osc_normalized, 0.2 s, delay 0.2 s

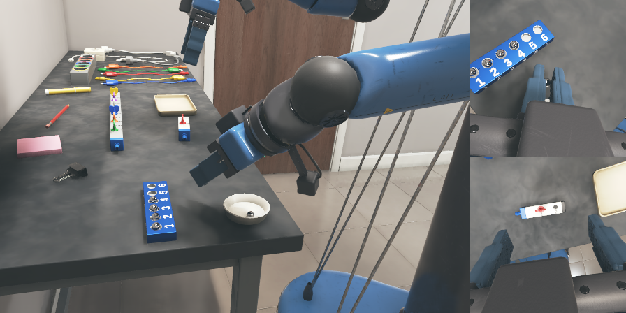R 485 -214 915, 27 2 -96, 7 -100 0, 94. L 458 120 799, 56 -47 -68, -63 -78 3, 11. Camera 478 622 1049, -11 -91 -40, -99 10 6

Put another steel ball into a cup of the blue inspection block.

[0.000, 0.000, 0.000, 0.000, 0.000, 0.000, -1.00, 0.173, -0.042, -0.031, 0.093, 0.078, -0.066, 0.82]
